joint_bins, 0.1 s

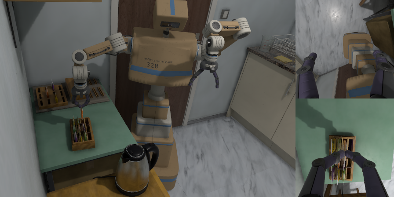R joints 116 -6 117 79 70 40 88, 400 -444 164, -20 -7 -98, -33 94 0, 0, tips 0 -7 145, 0 7 146. L joints 146 23 -112 101 -84 48 -108, 352 210 339, 0 0 -100, 0 -100 0, 126, tips 0 75 146, 0 -74 147. Torso joints 435. Base. Camera 1469 -153 937, -84 5 -54, 0 99 10

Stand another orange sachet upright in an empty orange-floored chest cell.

126 128 128 129 126 125 127 0 128 128 128 128 128 128 128 128 128 128 128 128 128 255 128 128 128 128 128 128 128 128 128 128
